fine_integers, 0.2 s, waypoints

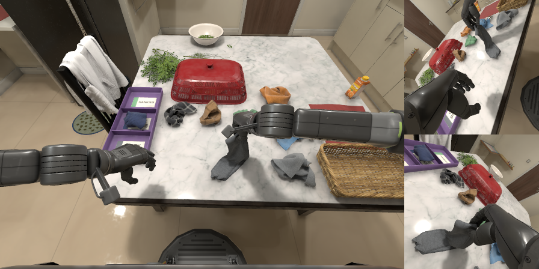R 430 -122 151, 0 -1 -100, 97 24 0, 0, tips 14 43 122, 18 59 126, 4 56 125, -12 51 122, -28 53 109. L 302 179 146, 0 0 -100, -77 64 0, 40, tips 15 -19 124, 21 -74 125, 4 -74 125, -13 -75 121, -28 -77 110. Base. Head 0 52. Camera 77 1 643, 60 0 -80, 0 -100 0
43008,-12193,15109,19335,24720,-70,0,1445,4340,12213,1801,5922,12552,377,5606,12481,-1216,5108,12171,-2793,5280,10936,30187,17926,14646,13313,-28419,11,4007,1521,-1914,12398,2080,-7441,12542,431,-7401,12496,-1263,-7490,12144,-2802,-7687,10958,0,0,0,8,9063

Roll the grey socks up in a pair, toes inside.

43883,-12338,14142,19408,24697,-22,0,1933,6762,10999,1940,3975,11760,448,4780,12089,-1216,5102,12172,-2785,5277,10937,30183,17946,14643,13314,-28421,23,3959,1538,-1904,12396,2077,-7461,12542,429,-7361,12499,-1267,-7528,12140,-2796,-7732,10959,-17,20,1,-15,9043
